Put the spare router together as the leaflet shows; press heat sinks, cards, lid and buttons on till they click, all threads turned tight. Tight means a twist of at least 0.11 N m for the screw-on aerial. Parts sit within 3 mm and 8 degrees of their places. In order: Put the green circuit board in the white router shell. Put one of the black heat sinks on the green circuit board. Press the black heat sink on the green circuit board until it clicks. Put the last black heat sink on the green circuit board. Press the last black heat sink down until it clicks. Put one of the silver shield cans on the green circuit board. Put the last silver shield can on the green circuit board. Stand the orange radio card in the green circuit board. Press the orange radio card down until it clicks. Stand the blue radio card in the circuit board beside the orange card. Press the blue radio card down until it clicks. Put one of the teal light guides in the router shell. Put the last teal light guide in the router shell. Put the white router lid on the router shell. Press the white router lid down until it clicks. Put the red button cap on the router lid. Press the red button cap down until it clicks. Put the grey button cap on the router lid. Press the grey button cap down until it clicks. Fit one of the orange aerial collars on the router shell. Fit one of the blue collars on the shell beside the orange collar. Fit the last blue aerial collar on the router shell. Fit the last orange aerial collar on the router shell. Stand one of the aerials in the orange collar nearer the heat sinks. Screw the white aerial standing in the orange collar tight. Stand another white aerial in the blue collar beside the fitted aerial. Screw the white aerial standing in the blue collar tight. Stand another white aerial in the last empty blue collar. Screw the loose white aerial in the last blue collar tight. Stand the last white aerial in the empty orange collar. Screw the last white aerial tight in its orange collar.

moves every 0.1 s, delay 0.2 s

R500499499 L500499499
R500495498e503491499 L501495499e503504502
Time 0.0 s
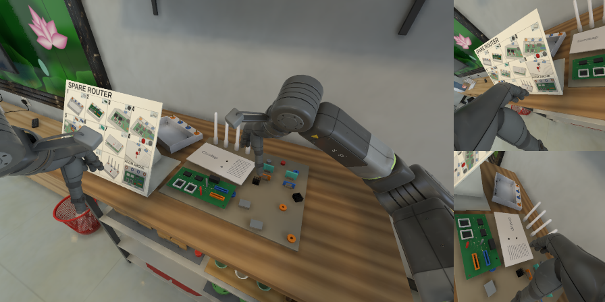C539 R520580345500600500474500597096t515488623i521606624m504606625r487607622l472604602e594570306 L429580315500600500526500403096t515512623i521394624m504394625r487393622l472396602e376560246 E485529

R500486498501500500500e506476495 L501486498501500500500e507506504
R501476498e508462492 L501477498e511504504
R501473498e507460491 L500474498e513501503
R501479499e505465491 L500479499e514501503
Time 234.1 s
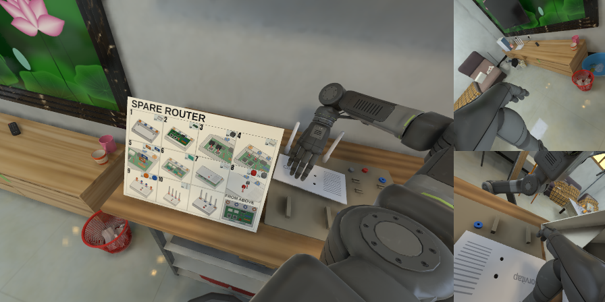C546 R579612349501600497452498413096t515464607i521630607m504630608r487631605l469625583e614551305 L380551209500600500576500435096t515512623i521394624m504394625r487393622l472396602e406546128 E461540

R506506499
hold
hold
hold
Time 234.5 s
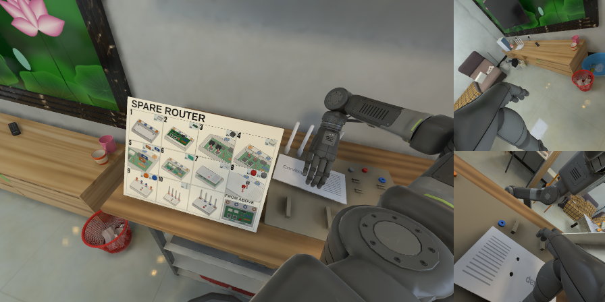C546 R583615348500600499462499408096t515464607i521630607m504630608r487631605l469625583e615550304 L380551209500600500576500435096t515512623i521394624m504394625r487393622l472396602e406546128 E461540

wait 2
R498499501
R497499501
hold
R498499500500499500500
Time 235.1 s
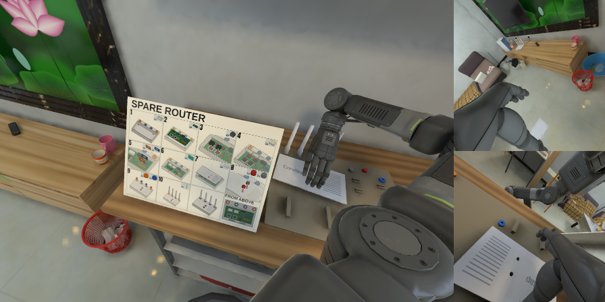C546 R583615348500600499462499408096t515464607i521630607m504630608r487631605l469625583e614550304 L380551209500600500576500435096t515512623i521394624m504394625r487393622l472396602e406546128 E461540

hold
hold
R499511501
R499523501
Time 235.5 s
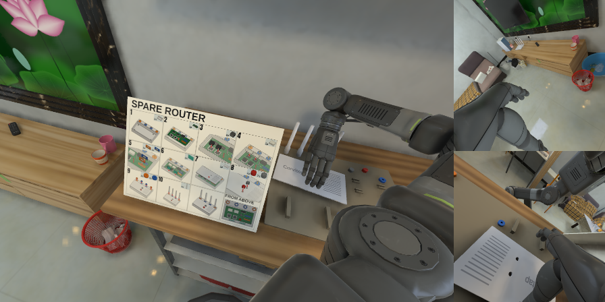C546 R583615348500600499463499407096t515464607i521630607m504630608r487631605l469625583e614550304 L380551209500600500576500435096t515512623i521394624m504394625r487393622l472396602e406546128 E461540

R498528500
R498525500
R499518500
R499511501
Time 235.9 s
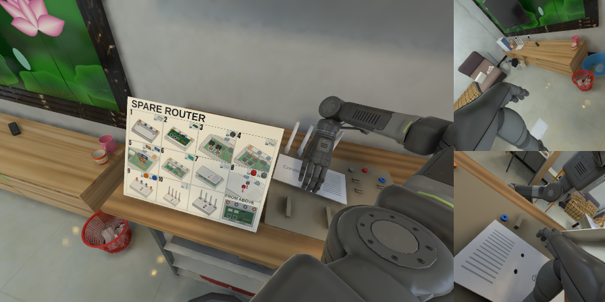C546 R582624348500600499463499407096t515464607i521630607m504630608r487631605l469625583e613551306 L380551209500600500576500435096t515512623i521394624m504394625r487393622l472396602e406546128 E461540

R499505501
hold
hold
hold
